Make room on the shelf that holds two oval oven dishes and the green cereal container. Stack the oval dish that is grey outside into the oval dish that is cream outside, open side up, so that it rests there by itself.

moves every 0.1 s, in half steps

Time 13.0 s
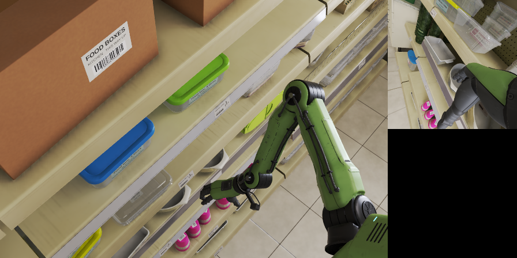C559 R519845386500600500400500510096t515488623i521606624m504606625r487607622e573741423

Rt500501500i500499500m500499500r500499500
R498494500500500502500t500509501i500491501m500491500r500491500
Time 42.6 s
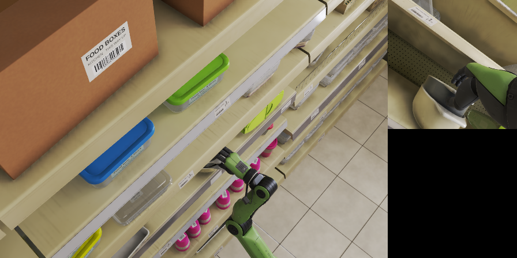C559 R518871440437557553455418535040t517535623i521591625m505591625r488591621e543932397

R517498493
R531496486
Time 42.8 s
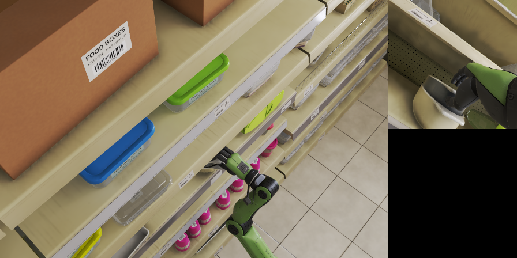C559 R521871439437557553455418535040t517535623i521591625m505591625r488591621e543932397

R546492479502500502500m499500500
R560482472504498504500
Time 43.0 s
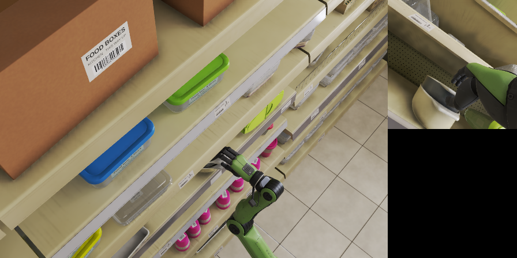C559 R526870437437556554456417534040t517535623i521591625m505591625r488591621e544931397

R570470469504496506500
R573460465505494508500
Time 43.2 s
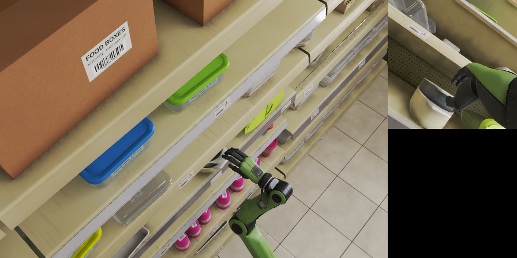C559 R533866434434553553458415532040t517535623i521591625m504591625r488591621e546928396

R566460469505494510500
R550470476506494506500
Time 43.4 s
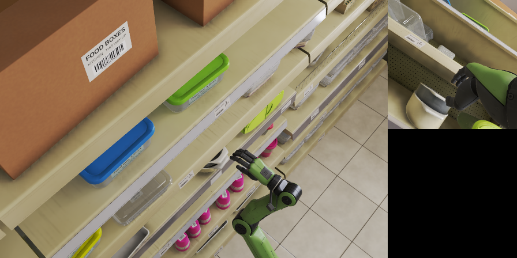C559 R540862430431549553460413529040t517535623i521591625m504591625r488591621e549923395

R531482486504496504500
R513492493
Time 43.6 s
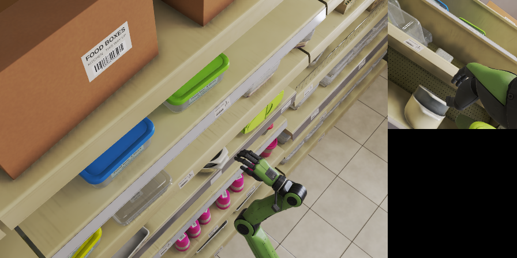C559 R542861429430548553461412528040t517535623i521591625m504591625r488591621e551921394

hold
R500500500
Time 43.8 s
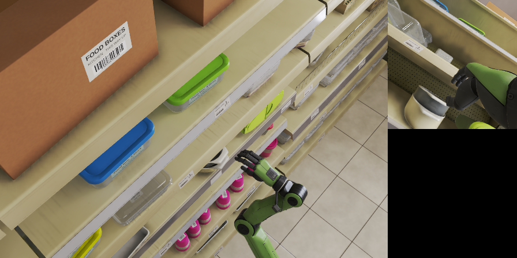C559 R542860429430548553461412528040t517535623i521591625m504591625r488591621e551920394

hold
hold
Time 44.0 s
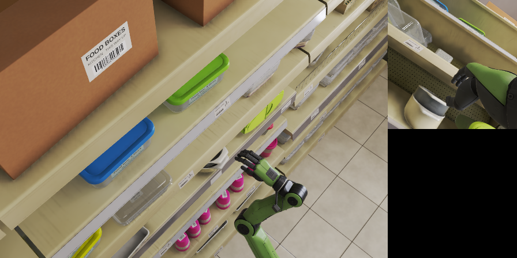C559 R542860429430548553461412528040t517535623i521591625m504591625r488591621e551920394

hold
hold
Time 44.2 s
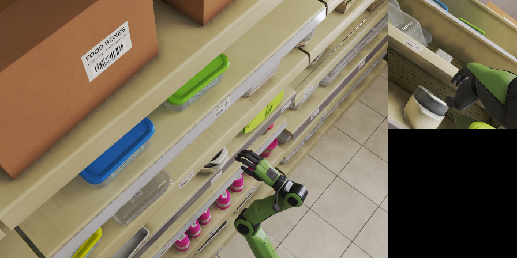C559 R542860429430548553461412528040t517535623i521591625m504591625r488591621e551920394

hold
hold
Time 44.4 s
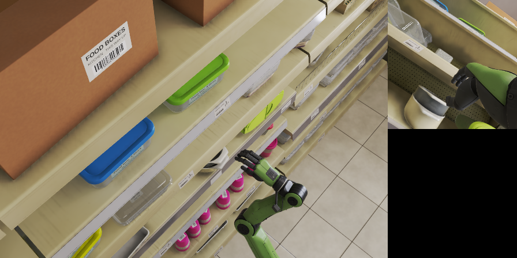C559 R542860429430548553461412528040t517535623i521591625m504591625r488591621e551920394

done
